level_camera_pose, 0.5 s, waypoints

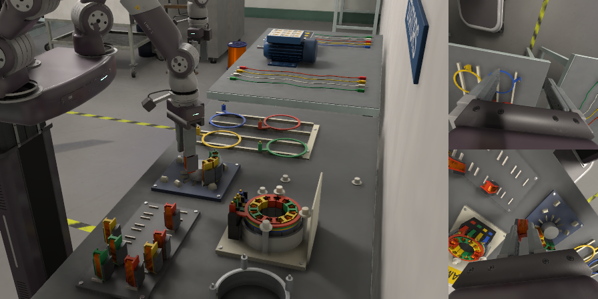R -97 533 1042, -1 100 -1, -58 0 82, 21. L -93 498 1669, 0 100 0, 30 0 95, 94. Base. Camera 687, 0 46 89, 100 1 0
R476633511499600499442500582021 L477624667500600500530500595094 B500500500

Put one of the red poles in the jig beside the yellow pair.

R479635528500600500504500600011
